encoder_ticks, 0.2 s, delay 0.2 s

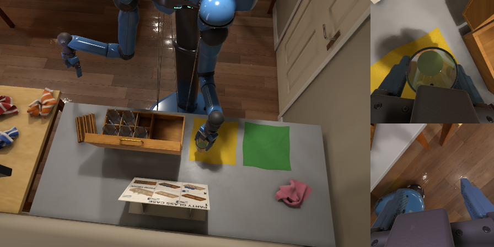R joints 59 6 111 11 -108 -41, 325 -550 1001, 24 -6 -97, -24 -97 0, 93. L joints 34 -14 123 16 -95 -50, 371 339 955, 34 -11 -93, -32 -95 -1, 75. Torso joints 795. Base. Camera 797 452 2255, -35 -18 -92, -46 89 0
2722,2120,3316,2168,823,1577,93,2440,1887,3442,2234,968,1482,75,795,0,0,2048

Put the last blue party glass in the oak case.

2722,2120,3316,2169,823,1577,93,2430,1877,3456,2237,962,1474,65,795,0,0,2048
